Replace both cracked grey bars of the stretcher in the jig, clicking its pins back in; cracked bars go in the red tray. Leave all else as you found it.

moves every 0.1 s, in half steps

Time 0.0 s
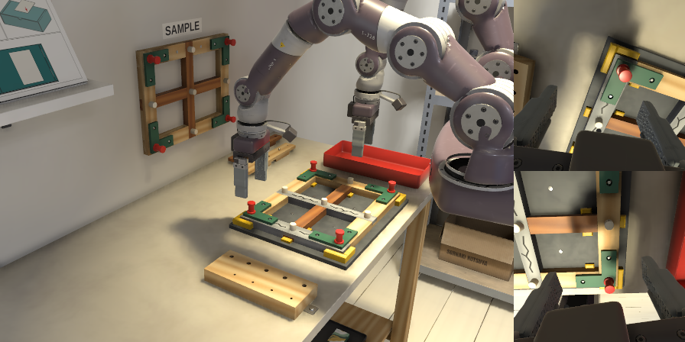C524 R572629574500600500542500591094e593506563 L498634525500600500543500590094e539529495

R501498499 L501498499
B501497494
B503491479
B504483462
B505479452
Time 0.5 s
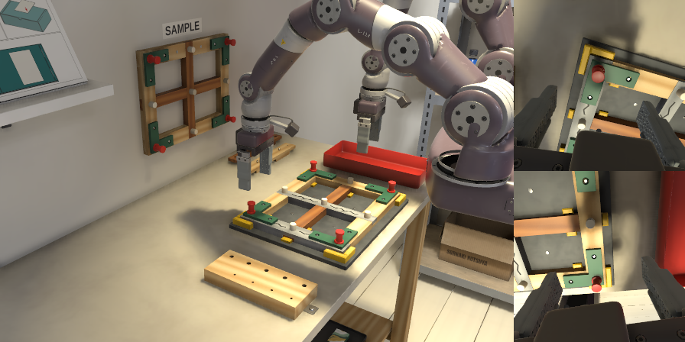C524 R579629582501600500549500587094e598506569 L501634538500600501549499587094e540529503

B506479452
B505484464
B502492483
hold
hold
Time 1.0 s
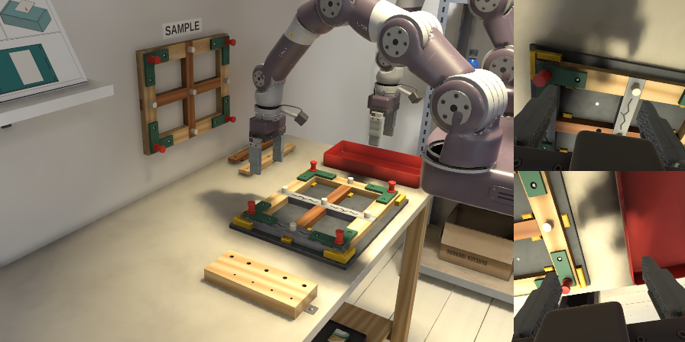C524 R589629593500600499556500583094e608506578 L507633555500600500556500583094e543529519

hold
hold
hold
hold
hold
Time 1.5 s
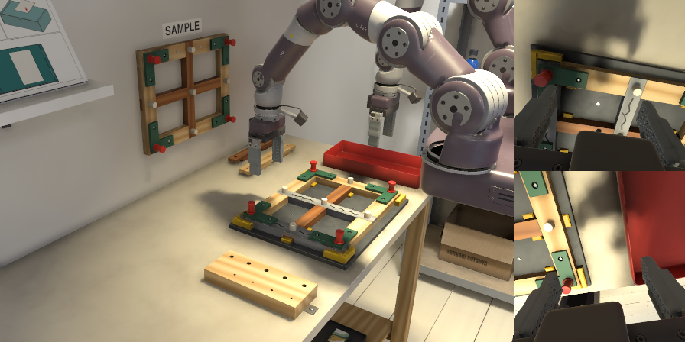C524 R589630593500600499556500583094e608506578 L507634556500600500556500583094e543529519

hold
hold
hold
L517516514500500500460
L534534529500500500460
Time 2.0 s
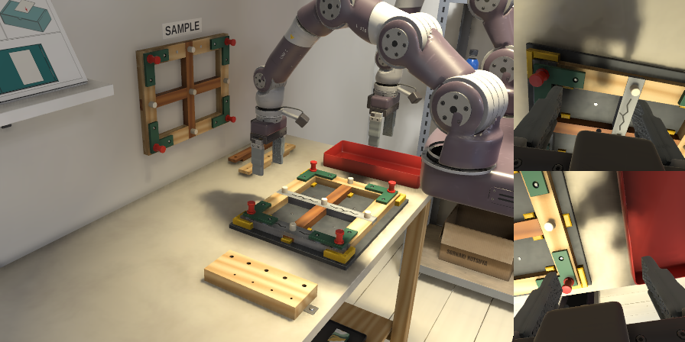C524 R589629592500600499556500583094e608506578 L509636557500600500556500583067e544530520

L546550542500500500460
L552554547500500500476
L548550543
L536538532
L520520517
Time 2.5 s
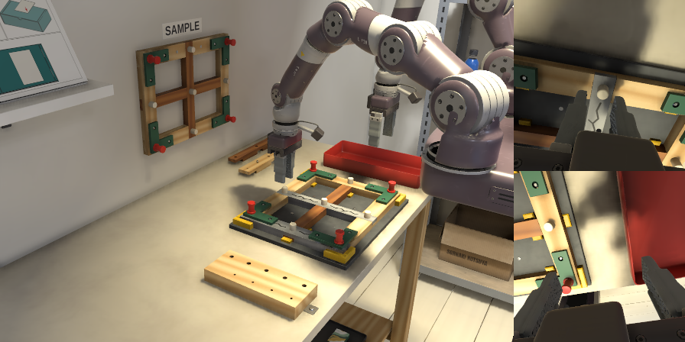C524 R589629593500600499556500583094e608506578 L520648568500600500556500583030e548539529

hold
L501500499
hold
hold
hold
L503496497
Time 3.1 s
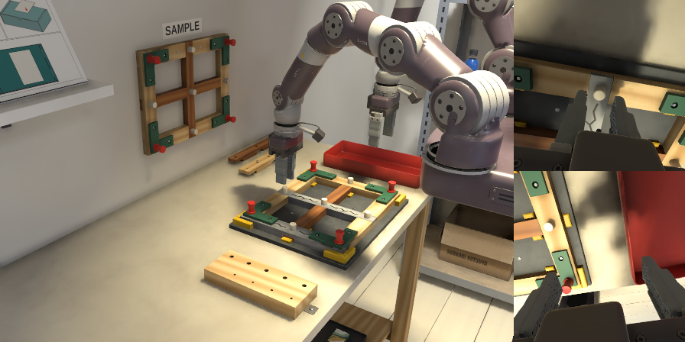C524 R589629593500600499556500583094e608506578 L520648568500600500556500583030e548540530

hold
hold
hold
L500514497
L501530499
L501538499
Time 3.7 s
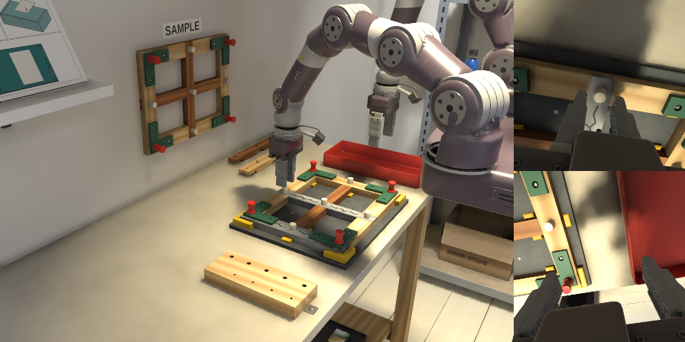C524 R589629593500600499556500583094e608506578 L520651568500600500556500583030e548543530

L501532499500502500500
L500518497
hold
L501498499
L501498499500500500470
